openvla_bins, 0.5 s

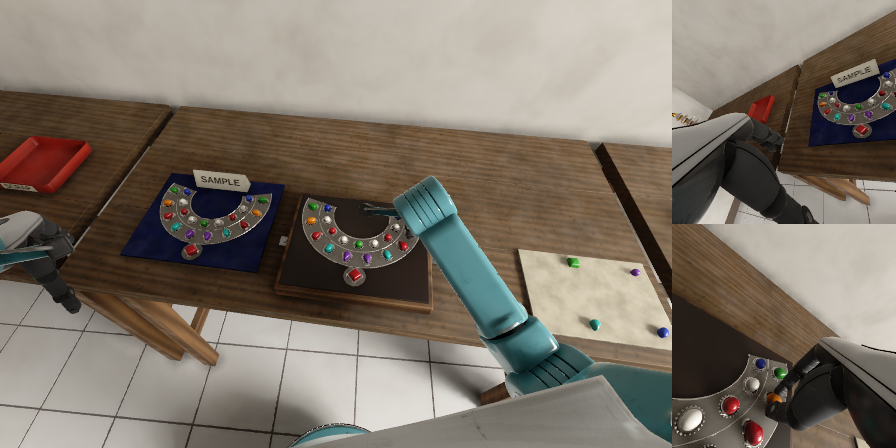R 159 10 673, 1 59 81, 44 -73 53, 3, tips 15 33 125, 16 58 126, 7 44 72. L -372 63 446, -1 59 81, 53 69 -50, 96, tips 15 12 123, 21 -106 124, 4 -106 125. Base. Head -12 53. Camera 594, 0 -60 -80

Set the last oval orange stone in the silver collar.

128 128 127 128 128 128 14 128 124 128 128 132 129 128 128 128 128 128 128 128 128 128 255 128 128 128 128 128 128 128 128 128 128 128 128 128 128
